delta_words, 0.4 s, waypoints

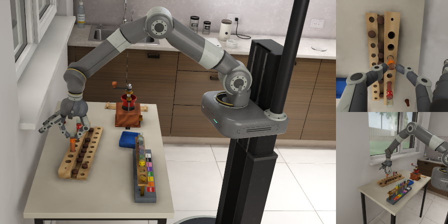R -332 931 1545, -7 100 0, -100 -7 3, 20, tips 0 -23 176, 30 125 156, 0 20 178, -30 125 156. Base. Camera 1059, 4 45 89, 100 -9 0

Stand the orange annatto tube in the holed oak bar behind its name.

R up 2 close 18t500509496i500493506m500484494r500493506 B500500500
